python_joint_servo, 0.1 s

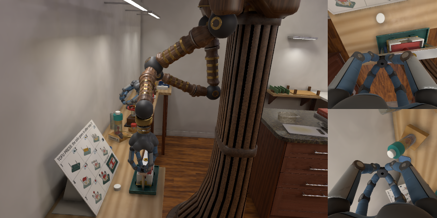R joints -4 -15 -7 128 1 -61 -115, 613 -120 1189, 76 18 -62, -43 86 -28, 28, tips 0 -23 178, 23 0 178, 0 25 178, -24 0 178. L joints -38 61 125 117 -47 -76 32, 408 432 1045, 0 0 -100, 59 -81 0, 29, tips 0 24 178, 25 -1 178, 0 -25 178, -24 0 178. Torso joints 711. Base. Camera 294 1374 1659, 3 -94 -33, -100 -5 4
right.servo_j([-0.070, -0.265, -0.118, 2.226, 0.020, -1.060, -2.005])
right.gripper.move(0.028)
right.move_thumb(0.000, -0.023, 0.178)
right.move_index(0.023, 0.000, 0.178)
right.move_middle(0.000, 0.025, 0.178)
right.move_ring(-0.024, 0.000, 0.178)
left.servo_j([-0.660, 1.069, 2.190, 2.044, -0.823, -1.330, 0.562])
left.gripper.move(0.029)
left.move_thumb(0.000, 0.024, 0.178)
left.move_index(0.025, -0.001, 0.178)
left.move_middle(0.000, -0.025, 0.178)
left.move_ring(-0.024, 0.000, 0.178)
torso.move(0.711)
base.move(0.000, 0.000, 0.000)

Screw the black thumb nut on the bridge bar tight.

right.servo_j([-0.070, -0.266, -0.118, 2.226, 0.022, -1.059, -2.006])
right.gripper.move(0.013)
right.move_thumb(0.000, -0.016, 0.175)
right.move_index(0.015, 0.000, 0.174)
right.move_middle(0.001, 0.013, 0.172)
right.move_ring(-0.015, 0.001, 0.174)
left.servo_j([-0.754, 0.955, 2.141, 2.046, -0.762, -1.438, 0.206])
left.gripper.move(0.015)
left.move_thumb(0.000, 0.018, 0.175)
left.move_index(0.017, 0.002, 0.174)
left.move_middle(0.000, -0.015, 0.174)
left.move_ring(-0.015, 0.001, 0.173)
